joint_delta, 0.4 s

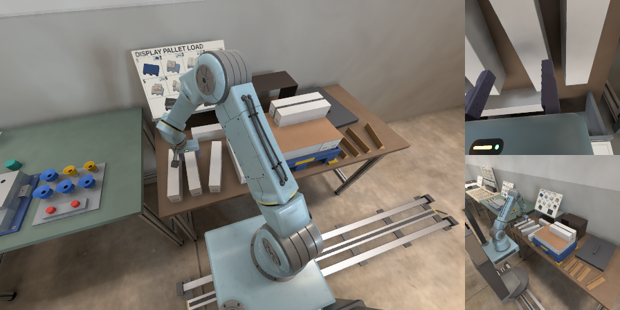R joints -12 44 22 104 -37 43 42, 514 239 137, 0 0 -100, 5 100 0, 65. Torso joints 531. Base. Camera 11 163 770, 57 -17 -80, -29 -96 0

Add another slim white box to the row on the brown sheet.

R486524497493487483513500 T501 B500500500
